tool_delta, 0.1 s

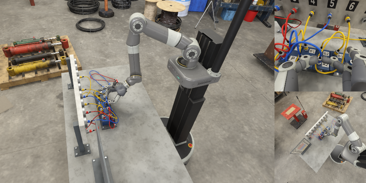R -149 1044 983, -74 59 -32, -42 -4 91, 7, tips 0 -17 158, 30 93 177, 0 14 162, -30 93 177. Base. Camera 1989, 5 69 72, 100 -8 0

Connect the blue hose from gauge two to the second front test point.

R496499502500499499493t500510493i500501500m500484491r500501500 B500500500
